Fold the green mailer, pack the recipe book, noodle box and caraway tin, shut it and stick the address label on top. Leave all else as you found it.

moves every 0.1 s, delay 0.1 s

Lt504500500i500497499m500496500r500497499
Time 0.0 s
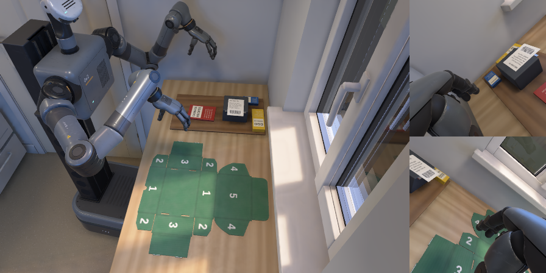C548 R461718470500600500597500477096t517487622i529606624m506607625r482607621e401684394 L489709575499600501403499524096t517513622i529394624m506393625r482393621e420735595

Lt514493501i501495498m500488497r499488495
Lt515484503m500488497
Lt515474503i501495498m500488496r499488495
Lt514473501i501495498m500488495r499489494
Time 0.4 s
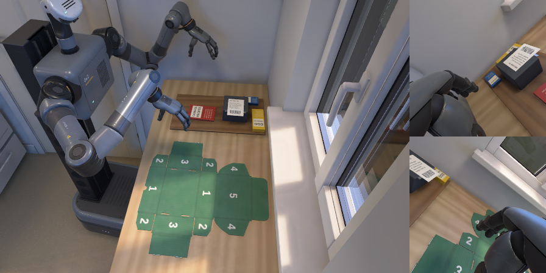C548 R461718470500600500597500477096t517487622i529606624m506607625r482607621e401684394 L489709575499600501403499524096t530503624i530390622m506382622r481382617e420735595

Lt512470496i501495497m500488494r499489493
Lt510470493i501495497m500488494r499489493
Lt508471490i501495497m500489493r499490492
Lt506473487i501493495m500490493r499490492
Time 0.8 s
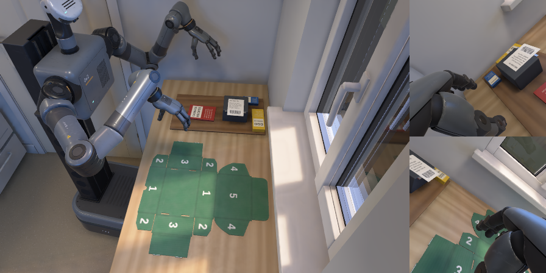C548 R461718470500600500597500477096t517487622i529606624m506607625r482607621e401684394 L489709575499600501403499524071t546462619i530383618m506365614r479367608e420735595

Lt503474485i501493495m500492494r499490491
Lt501476484i501492495m500495497r499493493
Lt498479483i501490493m500497499r499495495
Lt496481482i501491493m500497499
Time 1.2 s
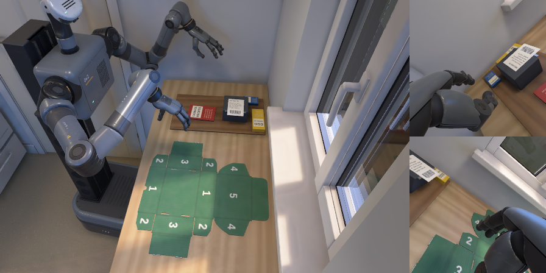C548 R461718470500600500597500477096t517487622i529606624m506607625r482607621e401684394 L489709575499600501403499524052t550435603i531374612m506357609r478357599e420735595

Rt504500500i500502499m500503499r500503499 Lt496486484i501493494m500497498r500499499
Rt514507501i501506497m500512496r499512495 Lt498492489i501493493m500496497
Rt515516503i501505498m500512497r499512495 Lt500496493i501492492m500496497r500500499
Rt515526503m500512496r499512495 Lt502498496i501492492r500500499
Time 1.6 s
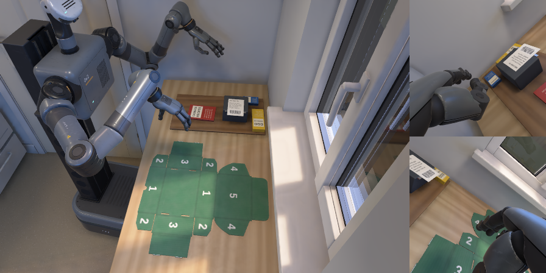C548 R461718470500600500597500477096t525491623i529607623m506614623r481614618e401684394 L489709575499600501403499524043t547418585i532365604m506353606r478356597e420735595

Rt514527500i501505498m500512495r499511494 Li501494494m500497498
Rt512530497i501505498m500512495r499511493 Lt503499498m500497498
Rt510530493i501505497m500512494r499511493 Lt503499498m500497497
Rt508529490i501505497m500511493r499510492 Lm500498498r500500501
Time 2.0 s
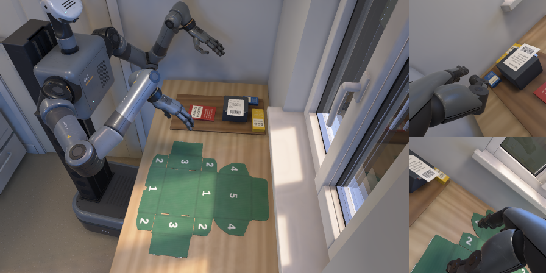C548 R461718470500600500597500477080t543524623i530613621m506629617r480628611e401684394 L489709575499600501403499524047t550417582i533357597m506349603r478356596e420735595

Rt506528487i501505497m500510494r499510492 Lt502499498
Rt503526484r499510491 Lt502499497
Rt500524483m500505498r499507493
Rt498521481i501505497m500504497r499505495 Lt502499498
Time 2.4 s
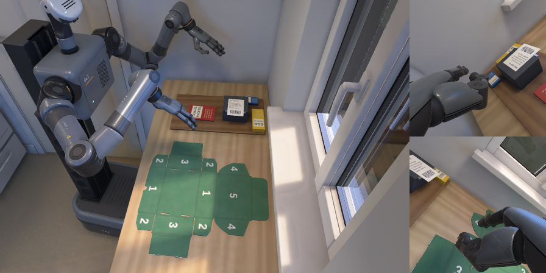C548 R461718470500600500597500477052t550559608i530614620m506641610r478641601e401684394 L489709575499600501403499524046t552416579i533357597m506347602r478356597e420735595

Rt496519481m500504497 Lt502499498
Rt496514485m500504497r500501499 Lt502499498
R500498500t498508490i501505497 L500498500t502499498
R500492500t501504495m500503498e500492500 L500492500t502499497e500492500
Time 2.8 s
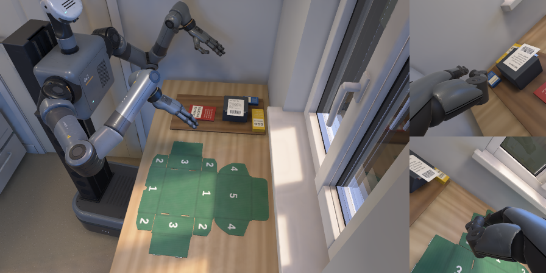C548 R461718470500600500597500477033t546580586i530615620m506646607r478644597e401684394 L489709575499600501403499524045t555414576i533357597m506347602r478356597e420735595

R500484500m500503498e500484500 L500484500e499484500
R499478500t502501498i501505497e500479500 L499478500t501499497e500479500
R499475500t503501498m500502498e501477500 L499474500t501499497e503477500
R500475500m500503498e501477500 L500474500t501498497e503477500
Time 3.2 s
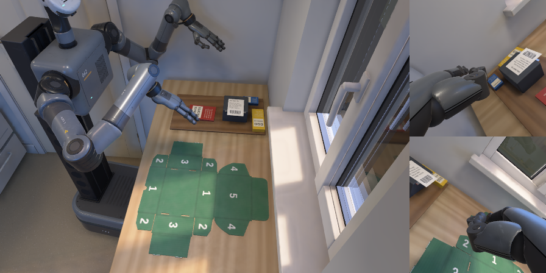C548 R461708470500600500597500477033t549583582i530616619m506649604r478644597e401675394 L489700575500600501403499524044t557413572i533357597m506347602r478356597e421726595

R500477500t502501498i501505497e500478500 L500478500t501498497e501478500
R500479500t502501497m500502498e500479500 L500480500t501498497e500480500
R500481500t502501497i501505497e500480500 L500481500t501499497e499481500
R500481500t502501498i501505497e500481500 L500481500e499480500
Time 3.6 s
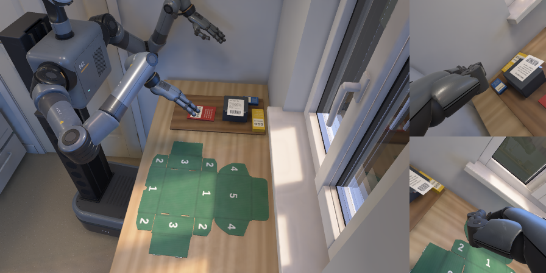C548 R461700470500600500597500477034t551584580i530619618m506652602r478644597e401668394 L489691575499600501403499524042t558411569i533357597m506347602r478356597e421719595

R500479500t502501498e500480500 L500479500e500479500
R500479500t502501498i501505497e500479500 L500479500e500479500
R500484500t502501498i501505497e499481500 L500483500t501499500e497482500
R500491500t502501498i501504497e499487499 L499491500t502499500e495488500
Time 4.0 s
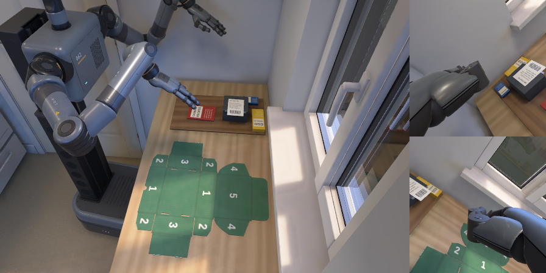C548 R461691470500600500597500477036t554586577i531624614m506653601r478644597e401659394 L490682575499600501403499524041t558410568i533357597m506347602r478356597e421709595

Rt502501497i501504497 Lt503499501e496495500
Ri500504496
Rt501501497i500504496 Lt499500500
Rt501501497i501505496
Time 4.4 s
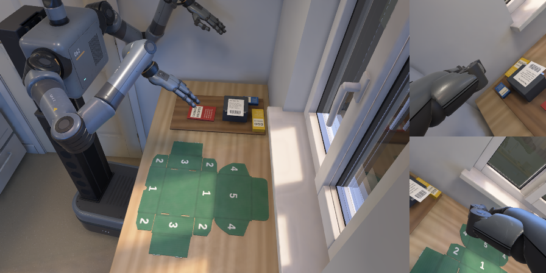C548 R461690470500600500597500477037t556587574i532629610m506653601r478644597e401655394 L489681575499600501403499524040t561409568i533357597m506347602r478356597e419706595

Rt501501497i501508493 L500499500
Rt501501497i501507494 Lt500500499 B500500499
Rt501502497 Lt502500500 B500500495
Rt501502497i501504495 B500500489
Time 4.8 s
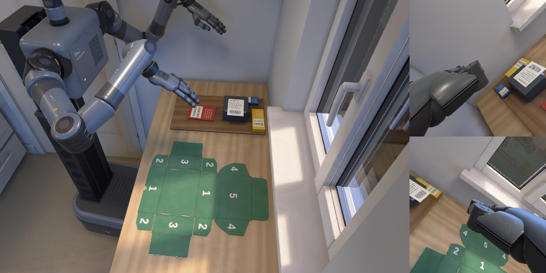C548 R461689470500600500597500477040t557588570i533637603m506653601r478644597e401656394 L489681575499600501403499524040t560409567i533357597m506347602r478356597e420706595

Ri500504496 Lt499500500 B500500483
B500500477
R499500498i500504496 L500499498 B500500472
Ri500504496 Lt501500500 B500500466
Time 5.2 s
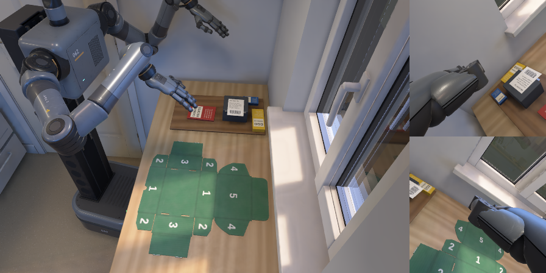C548 R459689464500600500596500472040t558590568i533640600m506653601r478644597e395655392 L493681567499600501404499529040t559409567i533357597m506347602r478356597e423706592

Ri500503496 B500500461
Ri500503496 Lt503500501 B500500456
Ri500503496 B500500452
L500500499t499500500 B500500448
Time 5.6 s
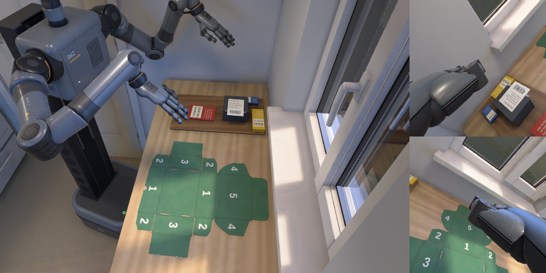C548 R452689450500600500592500460041t558590568i533643597m506653601r478644597e381655387 L498681549500600501409499541040t561409568i533357597m506347602r478356597e432706583

Ri500503496 Lt497500499 B500500443
Lt498500500 B500500438
R499499499 B500500434
Ri500501499 Lt502500501 B500500431
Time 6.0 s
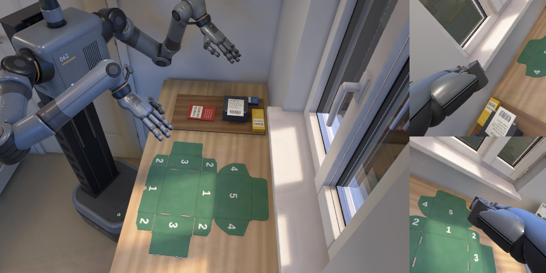C548 R439689434500600500583500444042t558590568i534645594m506653601r478644597e359655384 L503681522500600501417499556040t560409568i533357597m506347602r478356597e443706568

Lt503500500 B500500428
Lt502500500 B500500425
Lt499500499 B500500421
L499499499t497500499 B500500419
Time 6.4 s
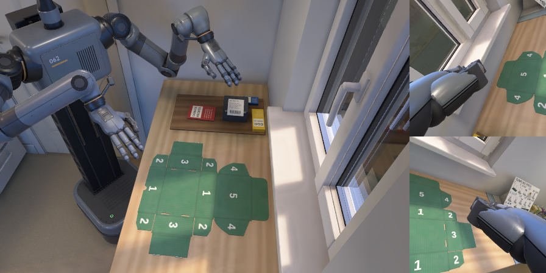C548 R419689416500600500569500427042t558590568i534646593m506653601r478644597e331655386 L501681488500600501432499573040t562409568i533357597m506347602r478356597e453706547

B500500418
Rt501500500 Lt500501500 B500500416
Rt502500500 Lt502500501 B500500415
Rt503501501 B500500414
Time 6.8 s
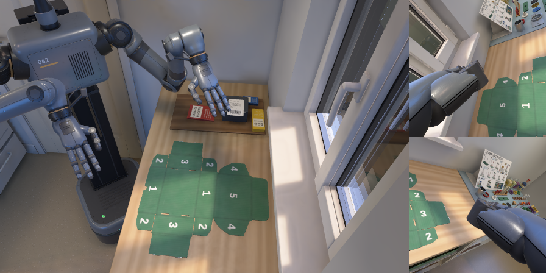C548 R393689402500600500548500412042t558590568i534646593m506653601r478644597e300655395 L490681451500600501452499588041t560410567i533357597m506347602r478356597e459706521

Lt499500500 B500500413
Rt499500500 B500500414
B500500415
Rt499499499 Lt501500500 B500500416
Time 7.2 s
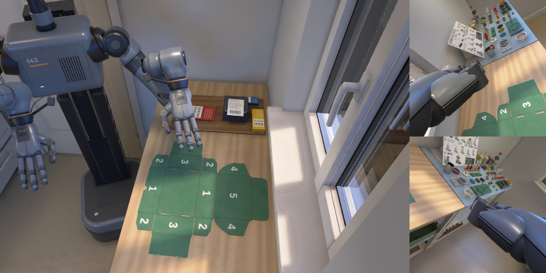C548 R363689395500600500524500403042t560591568i534646593m506653601r478644597e271655412 L469681418500600501477499597040t559410568i533357597m506347602r478356597e457706492

Rt501500500 B500500416
Rt502500500 Lt503500501 B500500418
Rt503501501 Lt502500500 B500500420
Lt499500500 B500500424
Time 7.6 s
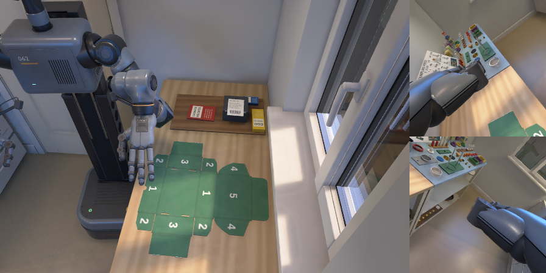C548 R333689396500600500499500400042t561590568i534646593m506653601r478644597e249655435 L442681391501600501502499600040t562410568i533357597m506347602r478356597e449706467

Rt498500500 Lt497500499 B500500427
L501500501 B500500430
Rt498499499 Lt500500499 B500500432
Lt502500501 B500500436
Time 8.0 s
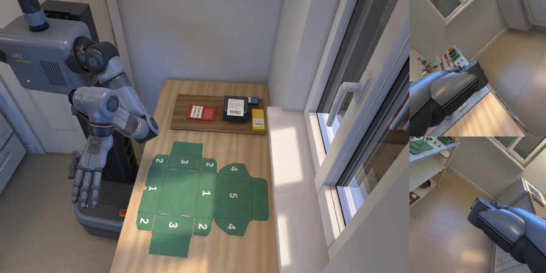C548 R308689403500600500477500403042t560591568i534646593m506653601r478644597e234655461 L413681374501600501524499597040t559409568i533357597m506347602r478356597e436706446

Rt502500500 Lt502500501 B500500440
Lt499500500 B500500446
R501500500t499500500 L501500500 B500500450
B500500455
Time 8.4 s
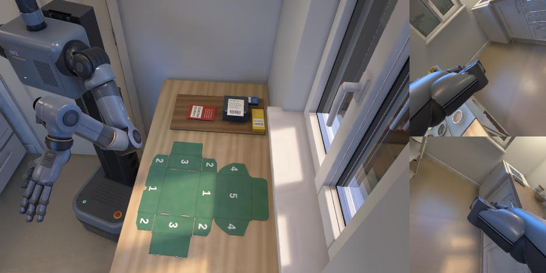C548 R289689412500600500460500408042t561590568i534646593m506653601r478644597e226655483 L387681366501600501541499591040t560409568i533357597m506347602r478356597e422706432

Lt501500500 B500500459
Rt501500500 B500500465
Lt503500501 B500500470
R501500500t503500501 L501500500 B500500476
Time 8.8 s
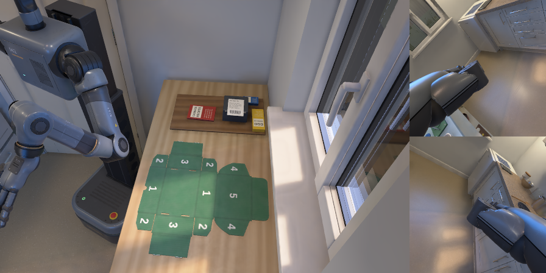C548 R278689421500600500449500414042t560590568i534646593m506653601r478644597e224655499 L370681362501600500551499586040t560409568i533357597m506347602r478356597e411706423

Lt499500500 B500500482
Rt499500500 L502500500t497500499 B500500487
Rt497500499 Lt498500499 B500500493
Rt498500499 B502500497
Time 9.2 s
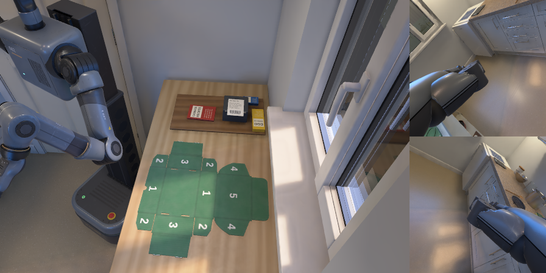C548 R273689424500600500445500417042t561590568i534646593m506653601r478644597e223655507 L362681361501600500556499583040t560409568i533357597m506347602r478356597e406706420

Lt502500501 B511500500
R500500499t502500500 B525500500
Lt499500500 B539500500
Rt499500500 L496503494 B548500500
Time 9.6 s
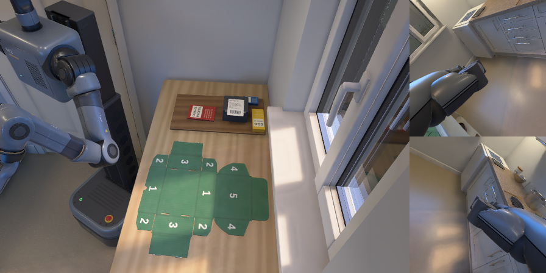C548 R270688420500600499445499417042t561590568i534646593m506653601r478644597e220655503 L359680357500600500556500583040t561409568i533357597m506347602r478356597e403706415

B555500500
Lt501500500 B558500500
Rt501500500 B555500500
Lt503500501 B548500499
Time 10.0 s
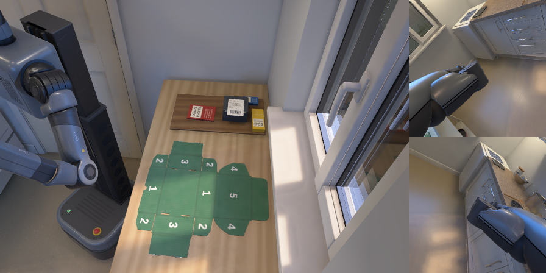C548 R255690398500600500445500417042t559591568i534646593m506653601r478644597e207655484 L344681335501600500556499583040t560409568i533357597m506347602r478356597e390706396

Rt503500501 B539500499
Lt499500500 B527500500
Rt499500500 Lt497500499 B513500500
Rt497500499 Lt498500499 B503500502
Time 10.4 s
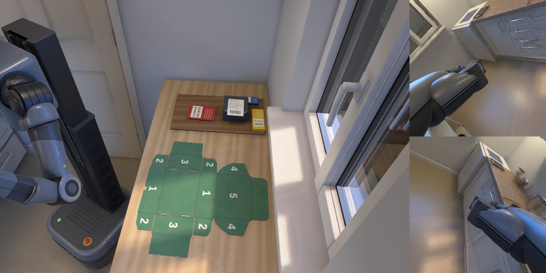C548 R246690385500600501445501417042t562591568i534646593m506653601r478644597e197655469 L335682321501600501556499583040t560409568i533357597m506347602r478356597e379706381

Rt498500499 B499500507
Lt502500500 B500500513
Rt502500501 B501500520
Lt499500500 B502500526
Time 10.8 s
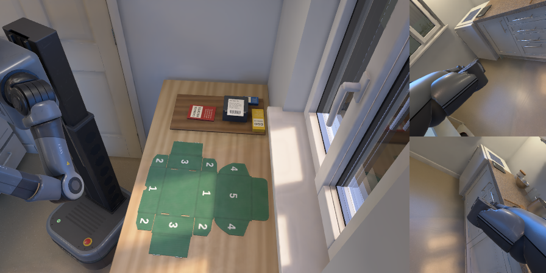C548 R250689385500600500447500415042t560591567i534646593m506653601r478644597e197655467 L340680324501600500554500584040t561409568i533357597m506347602r478356597e381706382

R500501497t499500500 B503500531
L502500500 B503500536
Lt501500500 B504500540
Rt501500500 B504500546
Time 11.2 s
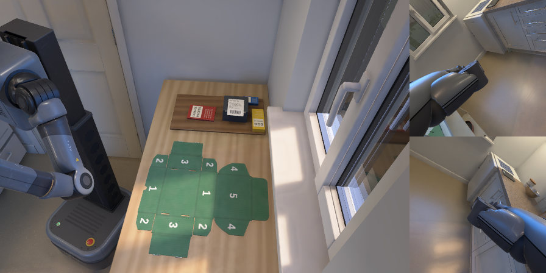C548 R258689375500600500455500411042t559591568i534646593m506653601r478644597e198655454 L354681324501600500545499589040t559409568i533357597m506347602r478356597e388706386

L500500500t503500501 B504500550
Rt503500501 B504500555
R501500500 Lt499500500 B505500559
Rt499500500 L501500501 B506500564
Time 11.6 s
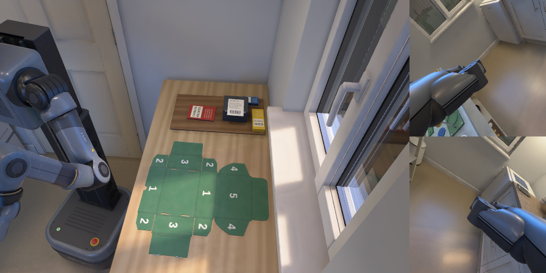C548 R273689364500600500470500405042t561591568i534646593m506653601r478644597e202655433 L376681329501600501531499595040t562409568i533357597m506347602r478356597e400706395

Rt497500499 B506500567
Rt498500499 B506500571
Lt501500500 B506500574
Rt502500500 B507500577
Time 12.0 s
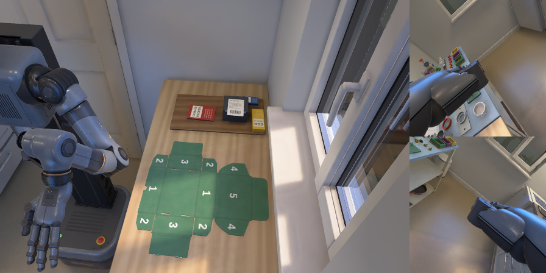C548 R296689354500600500490500400042t559591568i534646593m506653601r478644597e211655407 L404681340501600501510499599040t560409568i533357597m506347602r478356597e413706409

R501499501 Lt499501500 B507500580
Rt499500500 B507501582
R501500500 L501500501 B507501584
Lt501500500 B507501585
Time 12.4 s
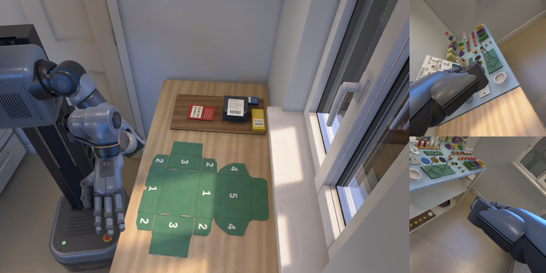C548 R324689347500600500514500401042t560591568i534646593m506653601r478644597e229655379 L433681360500600501486499599041t559410568i533357597m506347602r478356597e425706429

Rt501500500 B507501585
Lt503499500 B508501585
Rt503500501 B508501586
Lt499500500 B507501586
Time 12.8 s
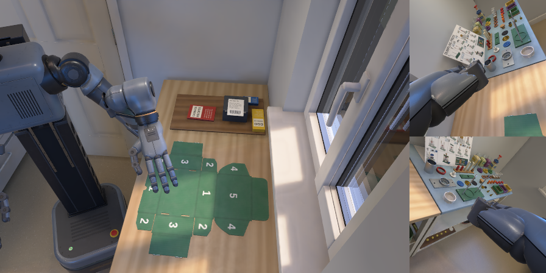C548 R360689349500600500542500409042t561591568i534646593m506653601r478644597e263655349 L459681393500600501458499591040t562409568i533357597m506347602r478356597e432706460

Rt499500500 Lt497500500 B507501585
Lt498500500 B507501584
B507501582
Lt502500500 B507501580
